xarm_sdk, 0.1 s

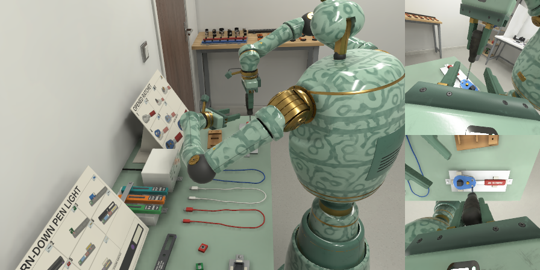R 427 49 193, -1 0 -100, 84 -54 -1, 29. L 429 148 182, -1 -98 -17, -100 0 1, 56. Base. Camera -564 984 875, 71 -48 -52, -60 -80 -8
right.set_servo_cartesian([427.0, 49.2, 192.8, -179.6, 0.3, 57.6])
right.set_gripper_position(223)
left.set_servo_cartesian([429.1, 148.3, 181.6, 177.4, -80.0, -87.7])
left.set_gripper_position(431)
base.move(0.0, 0.0, 0.0)

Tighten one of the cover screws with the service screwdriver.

right.set_servo_cartesian([427.5, 49.4, 193.1, -179.5, -0.1, 87.6])
right.set_gripper_position(3)
base.move(0.1, 0.0, 0.0)
